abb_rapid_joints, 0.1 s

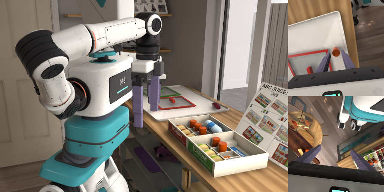R joints 146 48 -108 116 -46 98 -115, 316 -197 1098, 0 0 -100, 0 100 0, 128. L joints 85 141 -89 113 -88 87 -82, 75 611 867, 0 0 -100, -81 -59 0, 46. Torso joints 299. Base. Camera 578 -937 1394, -33 90 -29, 94 34 0
T_ROB_R: MoveAbsJ [146.2,48.1,-107.7,116.1,-46.4,97.6,-114.9], vmax, fine, tool0;
T_ROB_R: g_MoveTo 128.0;
T_ROB_L: MoveAbsJ [85.4,141.5,-89.2,113.1,-87.7,86.6,-82.1], vmax, fine, tool0;
T_ROB_L: g_MoveTo 45.9;
Set_torso [298.6];
Set_base [0.0,0.0,0.0];

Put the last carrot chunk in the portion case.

T_ROB_L: MoveAbsJ [85.8,141.1,-92.1,112.9,-89.0,84.2,-82.0], vmax, fine, tool0;
